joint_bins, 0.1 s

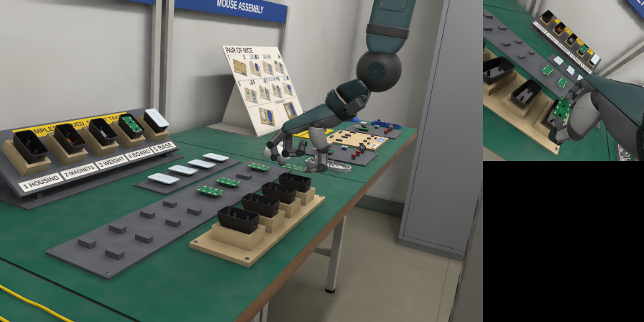R joints 84 47 129 -34 7, 127 -454 64, 8 -3 -100, 1 -100 3, 28, tips 16 17 107, 16 77 108, 7 44 66. Torso joints 730. Base. Camera 906 -168 310, -85 -44 -28, -48 87 8

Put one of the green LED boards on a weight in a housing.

128 130 127 127 128 34 128 128 128 128 128 128 128 128 128 128 128 128 128
